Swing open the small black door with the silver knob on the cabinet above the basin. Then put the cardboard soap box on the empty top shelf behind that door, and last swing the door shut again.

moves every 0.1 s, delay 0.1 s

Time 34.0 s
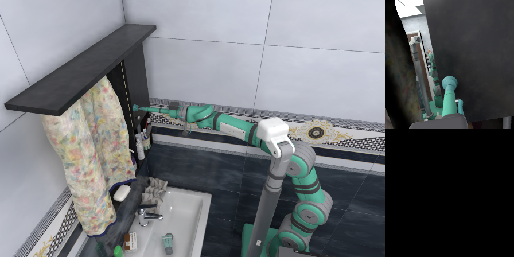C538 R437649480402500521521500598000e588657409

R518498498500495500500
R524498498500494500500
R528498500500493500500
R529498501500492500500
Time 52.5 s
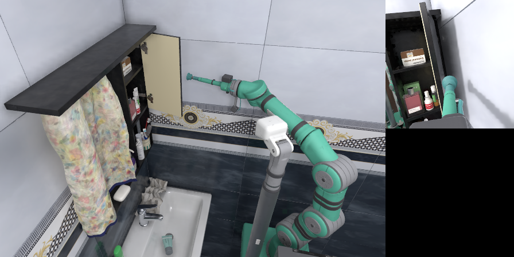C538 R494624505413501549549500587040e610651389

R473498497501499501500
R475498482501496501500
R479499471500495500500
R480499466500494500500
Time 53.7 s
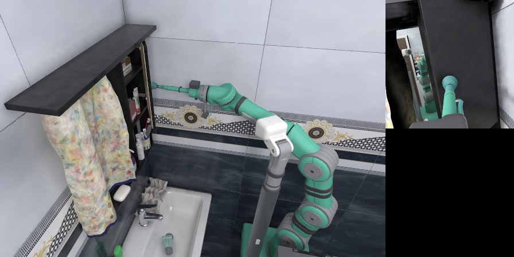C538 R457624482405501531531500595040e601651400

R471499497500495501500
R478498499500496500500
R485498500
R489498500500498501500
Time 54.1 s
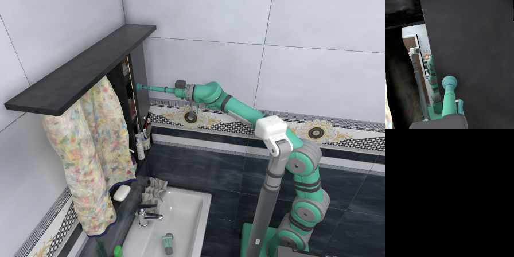C538 R443625480403501524524500597040e591652407

R490499501
R490499502
R491499501500499500500
R495499500
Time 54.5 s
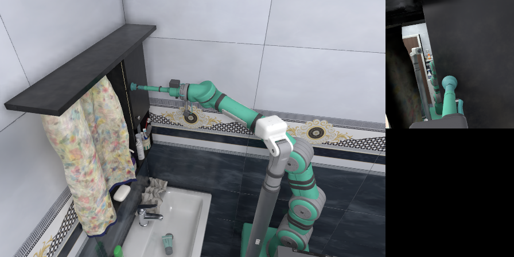C538 R438624481402500522522500598040e587653410

hold
R501498500
hold
R502498500
R508500498
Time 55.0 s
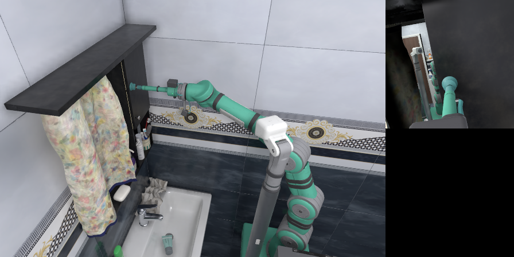C538 R436624481402500521521500598040e585653411

R515502496
R525504494
R534506492
R542508489
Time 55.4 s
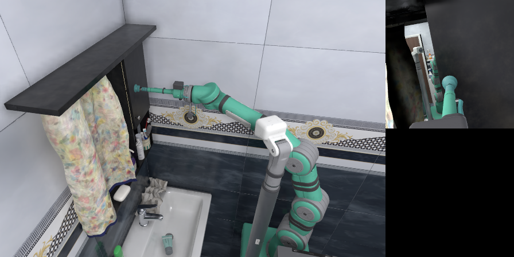C538 R444626479402500521521500598040e591653408

R544509487
R541509488
R535508491
R525505494
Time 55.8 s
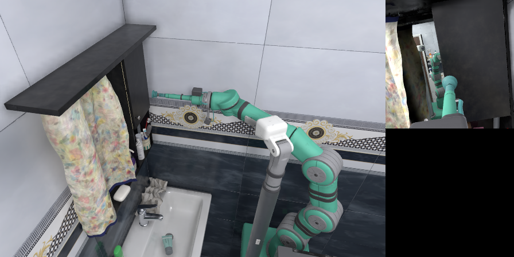C538 R462630474402500521521500598040e605652397

R516503496
R508502498
hold
hold
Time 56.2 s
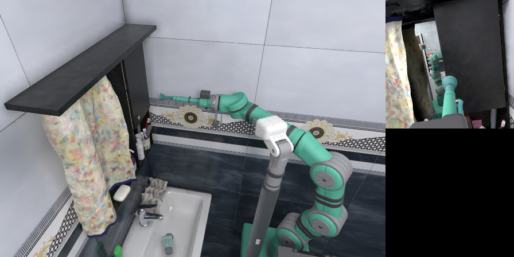C538 R468632472402500521521500598040e610653392

hold
hold
hold
hold
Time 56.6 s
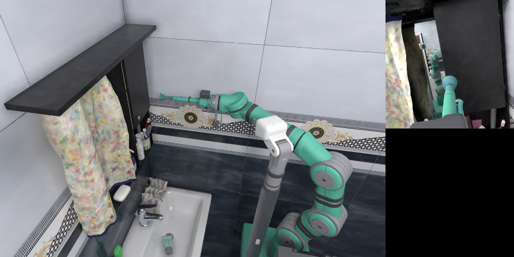C538 R467632472402500521521500598040e610653392

hold
hold
hold
hold
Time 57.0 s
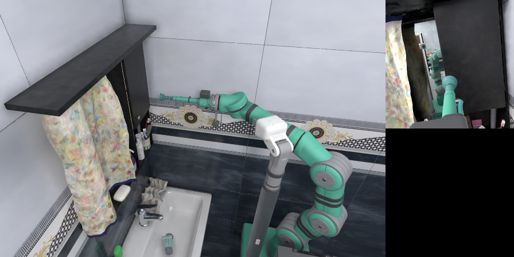C538 R467632472402500521521500598040e610653392

done
